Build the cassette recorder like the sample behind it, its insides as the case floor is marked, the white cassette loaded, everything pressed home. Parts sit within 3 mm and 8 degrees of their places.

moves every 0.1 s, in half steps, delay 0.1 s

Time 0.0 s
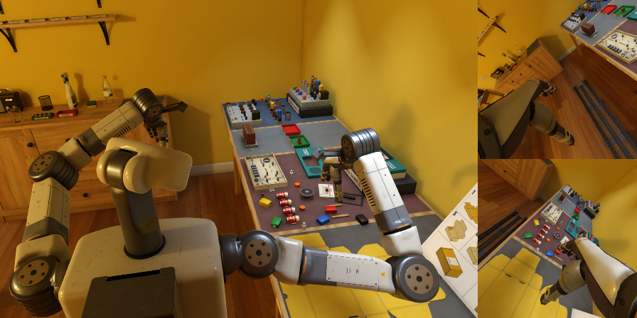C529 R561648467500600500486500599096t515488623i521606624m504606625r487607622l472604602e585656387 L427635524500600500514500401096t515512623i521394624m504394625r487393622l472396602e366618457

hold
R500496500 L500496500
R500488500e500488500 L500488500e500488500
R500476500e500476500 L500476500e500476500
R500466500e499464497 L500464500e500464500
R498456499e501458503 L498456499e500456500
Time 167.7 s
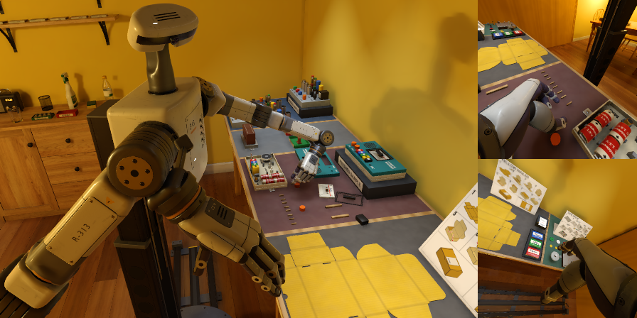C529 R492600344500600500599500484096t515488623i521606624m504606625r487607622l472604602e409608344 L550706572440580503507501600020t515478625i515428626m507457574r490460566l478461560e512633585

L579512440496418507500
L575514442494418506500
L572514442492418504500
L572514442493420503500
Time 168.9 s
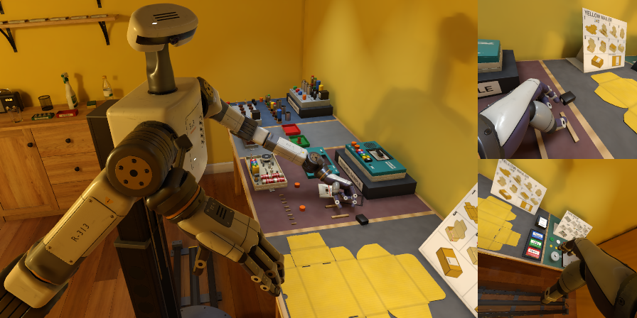C529 R492600344500600500599500484096t515488623i521606624m504606625r487607622l472604602e409608344 L597712529510568427401508494020t515478625i515428626m507457574r490460566l478461560e497648586

L540504455497448493500e544480484
L526504472499464497500e531490482
L513506484500480500500e516502484
hold
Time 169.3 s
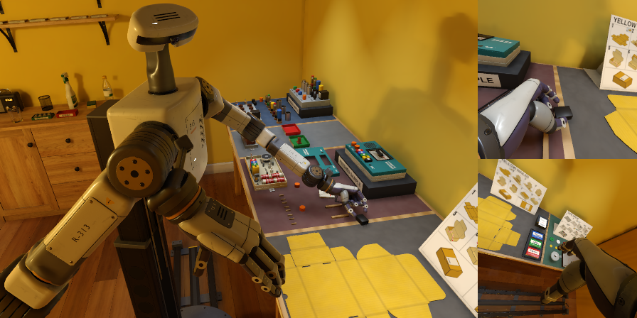C529 R492600344500600500599500484096t515488623i521606624m504606625r487607622l472604602e409608344 L605713522533565432407510464020t515478625i515428626m507457574r490460566l478461560e504646582

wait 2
L500500500
hold
L500500500501500498500
L502502501
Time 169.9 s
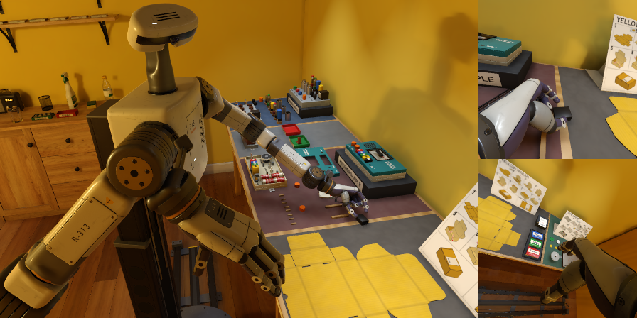C529 R492600344500600500599500484096t515488623i521606624m504606625r487607622l472604602e409608344 L606714521536565433408511461020t515478625i515428626m507457574r490460566l478461560e505646581

L501504503503500499500e495508497
L502506504e494510494
L502512504e491516489
L502518501
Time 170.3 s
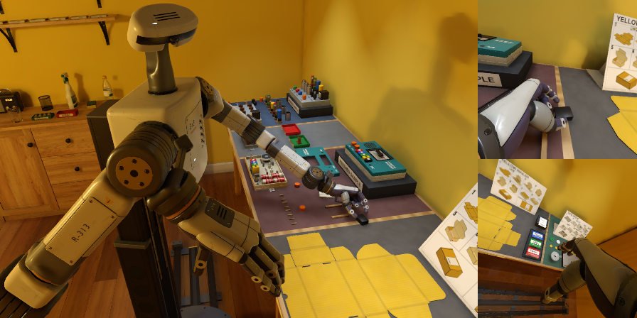C529 R492600344500600500599500484096t515488623i521606624m504606625r487607622l472604602e409608344 L606714521536566434408512461020t515478625i515428626m507457574r490460566l478461560e504647580

L500522500
L500520500501498498500
L500514500
L500508500t500495500i500505500e491514492
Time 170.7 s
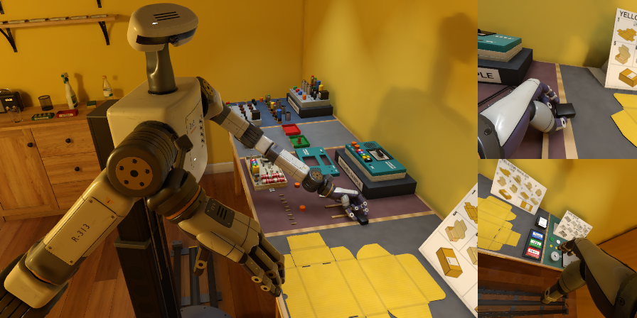C529 R492600344500600500599500484096t515488623i521606624m504606625r487607622l472604602e409608344 L606718521537566434409512461020t515478625i515428626m507457574r490460566l478461560e502651577

Li500506500e493508496
Lt499494500i500506500
Lt498498499i500502499
Lt499493498i501508498m500500499r500500499l501500499
